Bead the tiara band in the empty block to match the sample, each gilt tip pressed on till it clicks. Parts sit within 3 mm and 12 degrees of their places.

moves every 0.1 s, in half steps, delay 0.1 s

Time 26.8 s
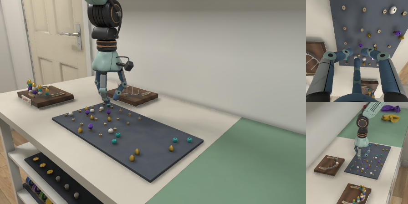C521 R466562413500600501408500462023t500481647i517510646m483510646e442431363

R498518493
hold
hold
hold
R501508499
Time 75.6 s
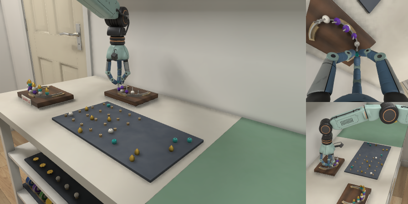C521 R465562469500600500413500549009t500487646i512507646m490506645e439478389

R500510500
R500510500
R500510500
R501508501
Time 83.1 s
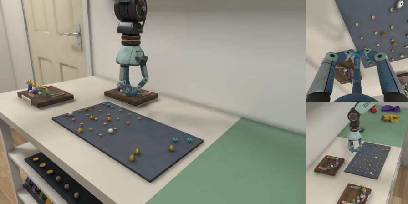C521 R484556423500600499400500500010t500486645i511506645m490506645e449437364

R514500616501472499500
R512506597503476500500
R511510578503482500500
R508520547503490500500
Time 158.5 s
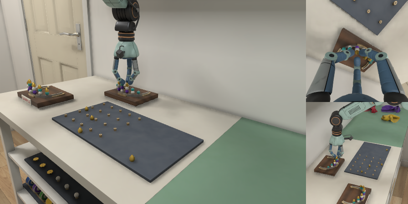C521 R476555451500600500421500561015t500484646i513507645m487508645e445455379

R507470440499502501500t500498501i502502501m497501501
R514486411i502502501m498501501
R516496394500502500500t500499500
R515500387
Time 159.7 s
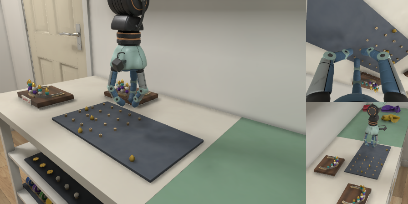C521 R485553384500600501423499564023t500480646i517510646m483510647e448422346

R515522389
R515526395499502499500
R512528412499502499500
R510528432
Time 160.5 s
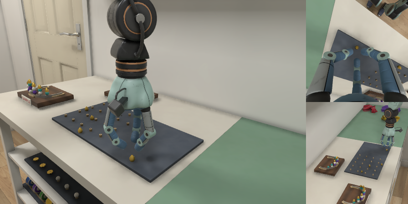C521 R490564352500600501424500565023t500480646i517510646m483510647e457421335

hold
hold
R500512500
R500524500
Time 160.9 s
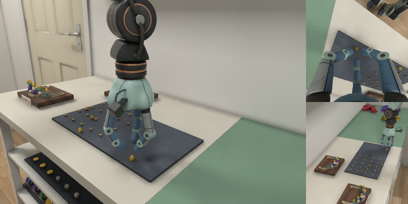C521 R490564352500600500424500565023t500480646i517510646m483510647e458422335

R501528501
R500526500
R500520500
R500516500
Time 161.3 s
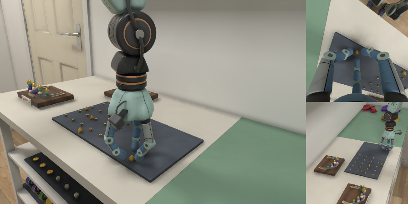C521 R490570351500600500424500565023t500480646i517510646m483510647e461425337

R500512500
R500508500
hold
hold
Rt500504500i497498500m504498500
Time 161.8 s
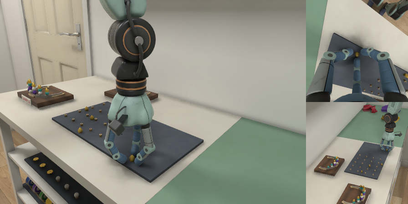C521 R490572352500600500424500565023t500481646i517510646m483510646e463427338

hold
Rt500504500m504498500
Rt500504500i497498500m504498500
Rt500504500i497498500m504498500
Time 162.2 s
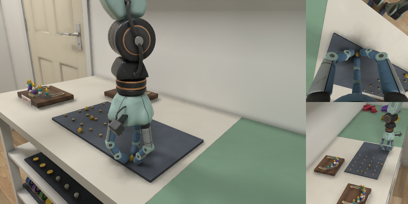C521 R490572352500600500424500565015t500485646i514508646m487508646e463427338

Rt500504500i497498500m504498500
Rt500504500i496498500m504498500
Rt500501500i499500500m501499500
Rt500503498i496498497m505497497
Rt500505497i493496496m508495495
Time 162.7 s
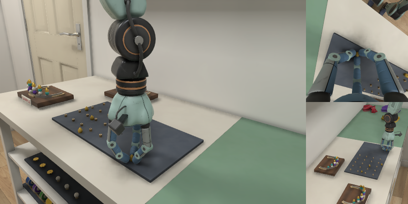C521 R490572352500600500424500565009t500488647i512507647m489506647e463427338

hold
hold
R500488500
R499472504m506496497
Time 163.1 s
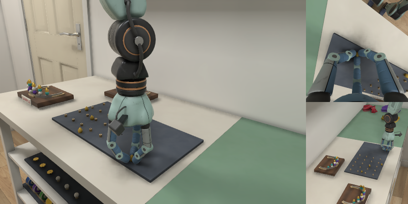C521 R490572352500600500424500565008t500489646i511506646m490506646e463427338

R495460523500498500500
R490454545500496500500
R484454571499492501500
R481458592499488501500
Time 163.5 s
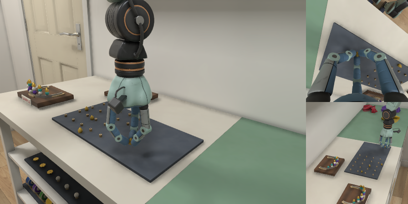C521 R488563358500600500423500564008t500489646i511506646m490506646e457422338

R477464608500486500500
R474470611501486501500
R475474615501486501500
R477478616501486501500
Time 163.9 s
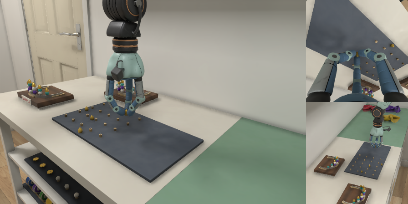C521 R483555382500600499417501555008t500489646i511506646m490506646e449421344

R475480615501486501500
R474482617501486501500
R473484618503486500500
R474486617503486500500
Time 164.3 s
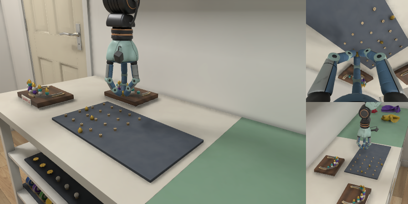C521 R478551407500600499411500546008t500489646i511506646m490506646e445426354

R476490618501486501500
R476492618501486501500
R476496618501486499500
R475498615501486499500
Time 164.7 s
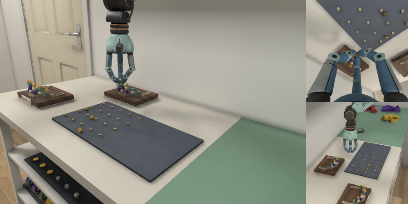C521 R472549433500600499407500537008t500489646i511506646m490506646e443435366

R475504612501486501500
R478510607501488501500
R482518588503490500500
R487526565503492500500
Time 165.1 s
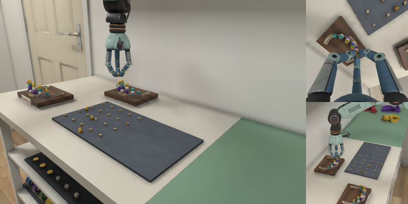C521 R467550457500600499404500527008t500489646i511506646m490506646e440453380

R492532537
R499532513
R501518501
hold
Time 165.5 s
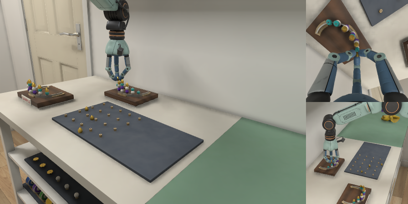C521 R465557464500600499403500525008t500489646i511506646m490506646e439466386

hold
hold
R501502501
R500504500
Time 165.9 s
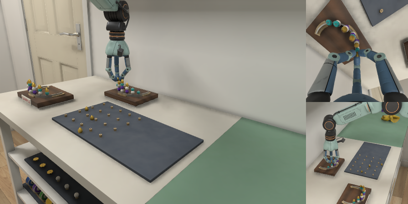C521 R466557464500600500403500525008t500489646i511506646m490506646e439466385

R500506500
R500508500
R500508500
R500508500
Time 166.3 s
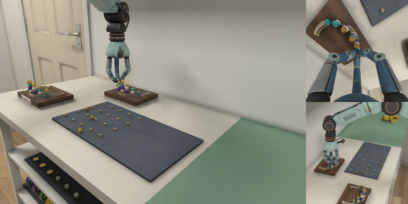C521 R466558464500600500403500525008t500489646i511506646m490506646e439466386

hold
hold
R500504500
hold
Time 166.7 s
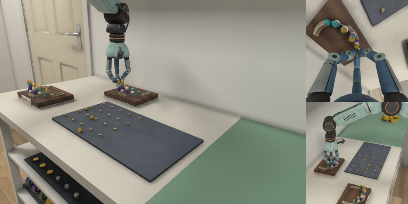C521 R466559464500600500403500525008t500489646i511506646m490506646e439467386

Ri495496497m507496496
R500506500t500510495i489493494m513493492
R500512500t500516491i482489488m520489486
R500516500t500518489i479488485m522487484
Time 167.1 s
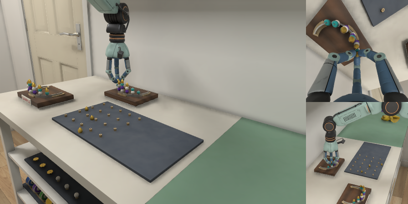C521 R466559464500600500403500525007t500489646i511505645m491506646e439467386

R500518500
R500518500t500517490i480488486
R500520500i480489487
R500518500
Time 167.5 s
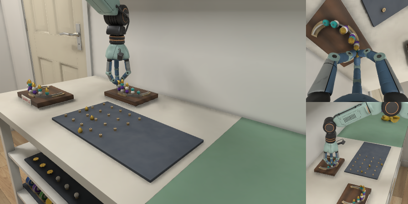C521 R466561464500600500403500525006t500490645i510505645m491506645e440468386

R500516500
R501514501
R500510500
R500508500
hold
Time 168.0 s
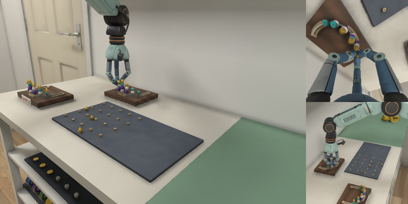C521 R466561464500600500403500525006t500490645i510505645m491506645e440468386

hold
R500504500
R500502500t500513493i484492491m516489489
Rt500504498i494497497m506496497
Rt500499500i501500500m499500500
Rt500497500i503501500m498502500
Rt500497500i503501500m497502500
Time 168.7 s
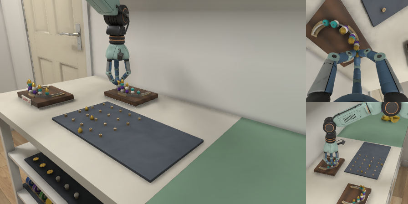C521 R466560464500600500403500525008t500488646i511506645m490506646e440467386

hold
Ri500501500
Rt500498500i501501500m498501500
R501496501t500497501i501501501m498501501
R500484500i502501501m498501501
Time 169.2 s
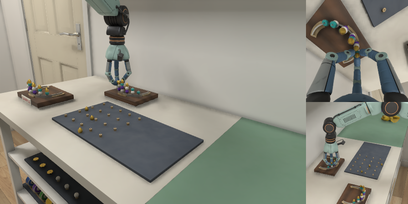C521 R466561463500600500403500525014t500485646i514507645m487508646e440468386

R499472499500498500500t500497501i503502501m497501501
R491462486500494500500
R484462468500488500500t500498500
R471474441500476500500
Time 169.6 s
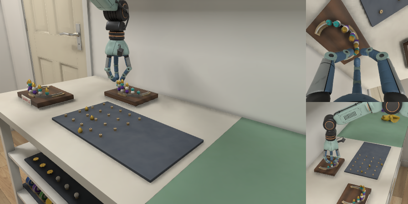C521 R465556462500600500403500523021t500482647i516509646m484509647e439463385

R459492416499468499500
R451504403499464499500
R450512399499460501500
R451522401499462501500
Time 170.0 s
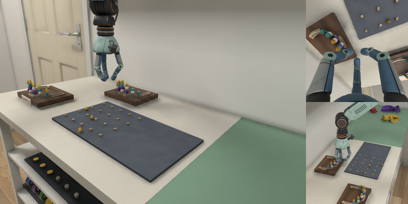C521 R457553446501600501400501501023t500481647i517509647m484510647e435442375

R456528408497464500500
R463534423497470500500
R472536443499478501500
R482532466499486501500
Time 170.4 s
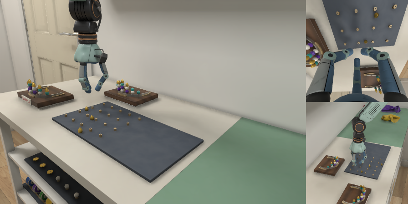C521 R447558426500600500403500474023t500481647i517509647m484510647e432432368

R491528483
R497518494499498499500
hold
R499500499500500500500
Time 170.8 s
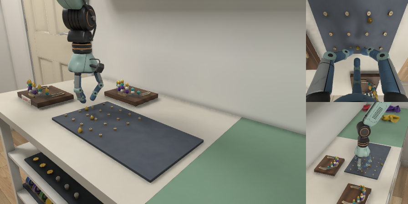C521 R445564421500600500405500468023t500481647i517509647m484510647e432433368

hold
R500502500
R500512500
R500524497
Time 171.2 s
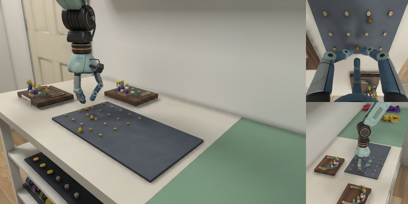C521 R445564421500600500405500468023t500481647i517509647m484510647e432433368

R500528497
R500526497
R500522497
R500518500
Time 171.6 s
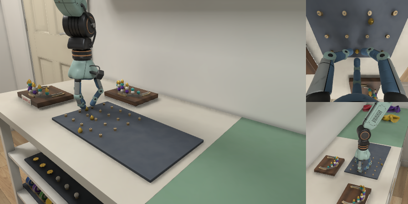C521 R445570421500600500405500468023t500481647i517509647m484510647e433436371

R500512500
R500508500
hold
Rt500505500i496498500m505497500
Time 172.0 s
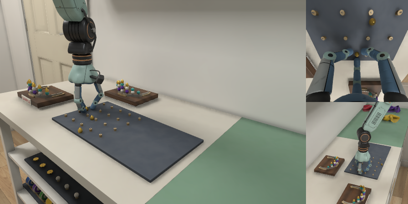C521 R445572421500600500405500468022t500481647i517509647m484510647e433437372

hold
Rt500505500i496498500
Rt500505500i495498500m505497500
Rt500505500i496498500m505497500
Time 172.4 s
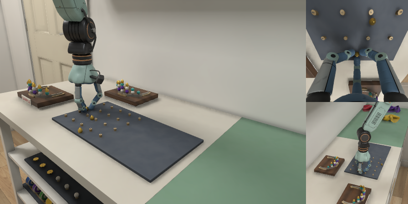C521 R445572421500600500405500468013t500486647i513507647m488507647e433438372

Rt500505500i496498500m505497500
Rt500502499i497498498m503498498
Rt500505496i493496495m507495495
Rt500506496i492495495m508495494
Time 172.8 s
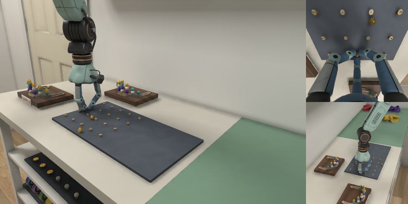C521 R445572421500600500405500468008t500488647i511506647m490506647e433437372

Ri493496496
Rm507496496
hold
hold
R500488500
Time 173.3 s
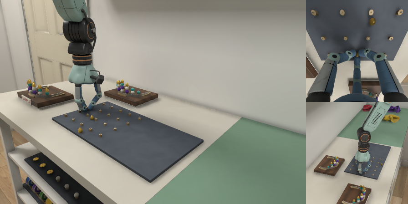C521 R445573421500600500405500468007t500489646i511506646m490506646e433438372

R501472501
R511454508500504500500
R527444521500508500500
R549444539500516500500
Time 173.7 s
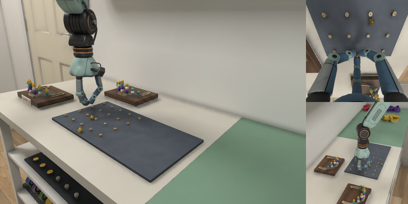C521 R446565422500600500405500469007t500489646i511506646m490506646e433434370

R569450555500522500500
R583458566499526501500
R591468570500528500500
R589478569500528500500
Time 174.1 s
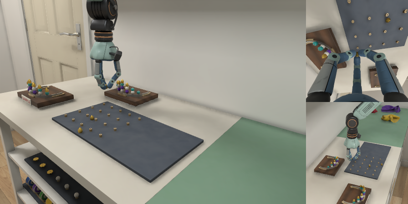C521 R462555434500600500401499486007t500489646i511506646m490506646e437436370

R586486566500528500500
R573498557501524499500
R558510547501518499500
R533520526501510499500
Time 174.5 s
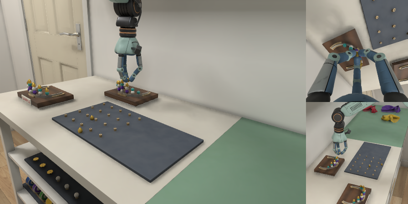C521 R479553448499600499400500505007t500489646i511506646m490506646e445451376

R510528510501504499500
R501518501
hold
R500500500
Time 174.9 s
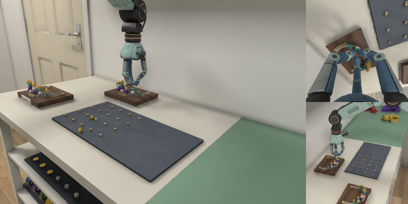C521 R482557450500600500400500509007t500489646i511506646m490506646e448458379

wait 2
R500502500
R499504501
R499506501
R500508500
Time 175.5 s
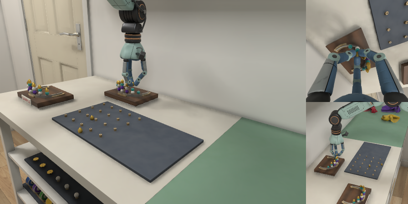C521 R482558450500600500400500508007t500489646i511506646m490506646e448458379

R500508500m506495496
R500508500
hold
hold
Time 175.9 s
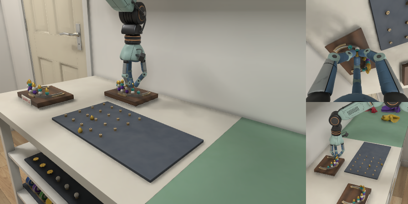C521 R482559450500600500400500508007t500489646i511506646m490506646e448459379

hold
R500506500t500511495i488493493m512492493
R500510500t500517491i480489487m520488487
R500514500t500519489i478488485m522486484
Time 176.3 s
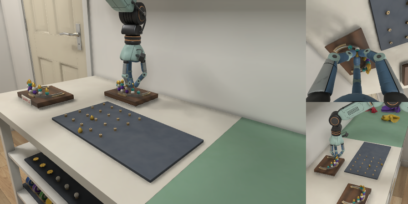C521 R482559450500600500400500508007t500489646i510506645m490505646e448459379

R500518500m522486484
R500520500
R500520500
R500516500
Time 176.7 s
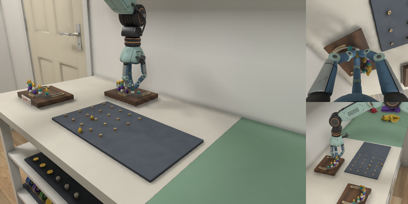C521 R482561450500600500400500508005t500490646i509506645m491505646e448460379

R500516500
R500514500
R500510500
R500508500
hold
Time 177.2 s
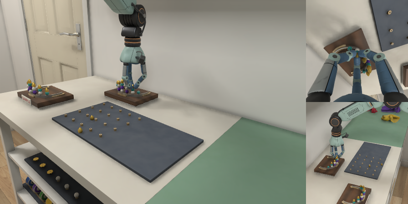C521 R482561450500600500400500508005t500490646i509506645m491505646e448460379

hold
R500506500
R500502500t500514492i484490490m517490489
Rt500505498i494497497m506496497
Rt500499500i501500500m499500500
Rt500497500i502501500m497501500
Rt500496500i503502500m497502500
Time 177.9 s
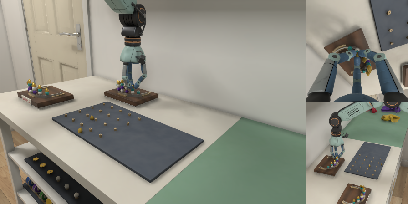C521 R482560450500600500400500508008t500489646i510507646m489506646e448460379

hold
Rt500498500m498501500
Rt500498500i502501500m498501500
R500498500t500498500
R500484500i502501501
